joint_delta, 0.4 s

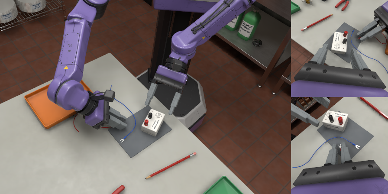R joints 88 34 70 34 120 103 -135, 642 -261 21, -5 70 -71, 100 6 -1, 14. L joints 121 -15 44 83 50 37 95, 594 -141 46, 72 -33 -61, -42 -91 0, 69. Torso joints 649. Camera 1131 -243 758, -63 6 -78, 1 100 7

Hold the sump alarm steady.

R550517468579448445563499 L500500500501500500500500
